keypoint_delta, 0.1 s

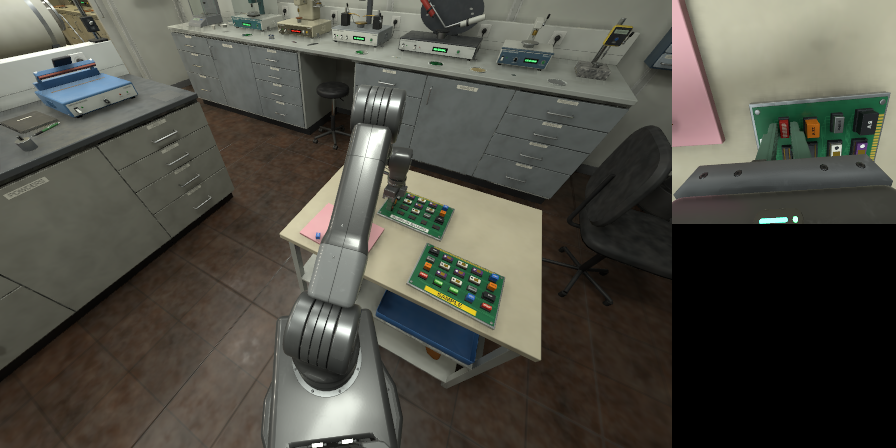R 225 700 722, 0 100 0, 54 0 84, 18. Base. Camera 737, 0 75 66, 100 0 0

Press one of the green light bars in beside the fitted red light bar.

R501499500495500494504500507 B500500500
